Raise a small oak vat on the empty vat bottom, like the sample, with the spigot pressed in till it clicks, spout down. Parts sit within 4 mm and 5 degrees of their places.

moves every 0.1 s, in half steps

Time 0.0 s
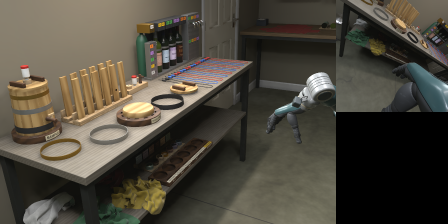C522 R593638527499600499436500577096t515488623i521606624m504606625r487607622l472604602e669636544

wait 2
Ri501500500r500489501l500498501
Ri502500500m501500500r500458494l502476507
Ri502500500m502500500r502437467l506446496
Rm502500500r503449447l507439468
Rr502477457l505461455
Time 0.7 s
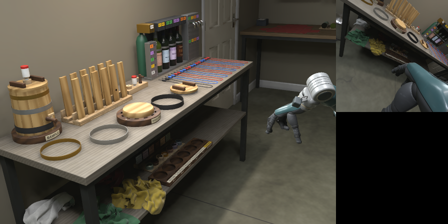C522 R593638527499600499436500577096t515488623i523605624m506606625r489543591l477550598e669636544

Rl501489465
Rr500500496l500500486
Ri501498501r500501495l500501493
Rt500506501i500491501m500494500
R500498500t500511501i500486501m500488500
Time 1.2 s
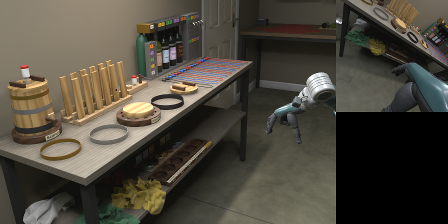C522 R593638527499600499436500577096t515489623i524602625m506605625r490540567l478539560e669636544

Rt500511501i500488500m500488500
R501498498t500512500i500490500m500488500
Rt500513500i500489500m500488500
Rt500512500i500489500m500488500
Rt500513500i500489500m500488500
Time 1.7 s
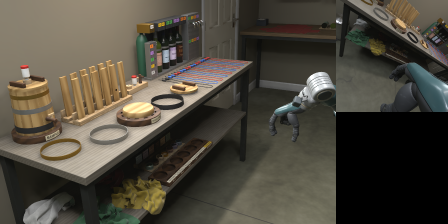C522 R593638527499600499436500577059t515509624i523582626m506585625r490540566l478539559e669635544

R500500500t500511500i500488500m500488500
Rt500510500i500495500m500488500
Rt500508500i500494500m500495500
Rt500502500m500496500
Rt500503500
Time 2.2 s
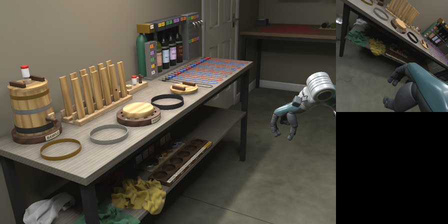C522 R593638527499600499436500577033t515523624i523570626m506571625r490540566l478539559e669635544

Rt500503499i500497499m500496499
R501496498t500501500i500500499m500499500
R501486498t500501500e500486500
R500478500i500501500e501476502
R500482500e502478501
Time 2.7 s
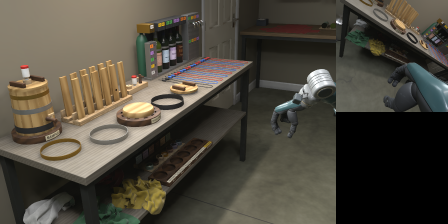C522 R593635527499600499436500577030t515524624i523569625m506569625r490540566l478539559e669633544

Ri500500501
hold
hold
hold
R499498498
R498500499502498499500
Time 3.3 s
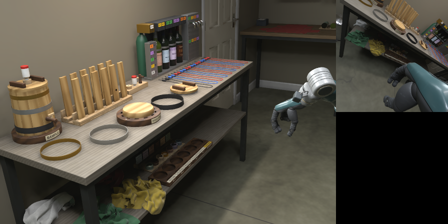C522 R593634527499600499436500577029t515524624i523569626m506569625r490540566l478539559e669632544

R492504502504492499500
R485508504504484501500
R477510506508476500500e491498536
R471514510510470497500e484496548
R466520513512462497500e484494556
